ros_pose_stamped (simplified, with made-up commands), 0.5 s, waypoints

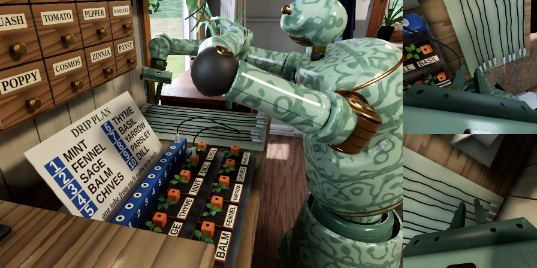R 738 -144 98, 12 31 -94, 81 52 27, 21. L 430 -32 147, 4 -25 -97, -59 -79 18, 21. Base. Camera 381 845 463, 15 -88 -44, -99 -17 -1
right_pose: {position: {x: 0.7379, y: -0.1440, z: 0.0977}, orientation: {x: -0.460, y: -0.871, z: -0.169, w: 0.022}}
right_gripper: {position: 0.0207}
left_pose: {position: {x: 0.4299, y: -0.0317, z: 0.1473}, orientation: {x: 0.943, y: -0.308, z: 0.056, w: 0.112}}
left_gripper: {position: 0.0214}
base: {forward: 0.0000, left: 0.0000, turn_left: 0.000}

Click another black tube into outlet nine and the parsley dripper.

right_pose: {position: {x: 0.7856, y: -0.1355, z: 0.0746}, orientation: {x: -0.239, y: -0.941, z: -0.072, w: -0.227}}
left_pose: {position: {x: 0.3726, y: -0.0680, z: 0.1163}, orientation: {x: 0.966, y: -0.189, z: -0.167, w: 0.061}}
base: {forward: 0.0001, left: -0.0001, turn_left: 0.000}
